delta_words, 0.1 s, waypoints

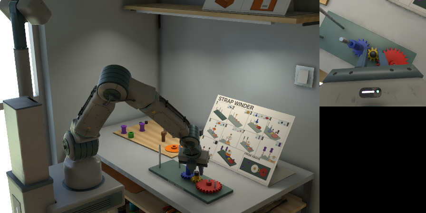R 140 730 1443, 17 86 48, 94 0 -34, 27. Base. Camera 793, 0 30 95, 100 1 0

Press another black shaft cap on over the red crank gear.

R right 1 up 15 away 1 tipaway 0 B500500500
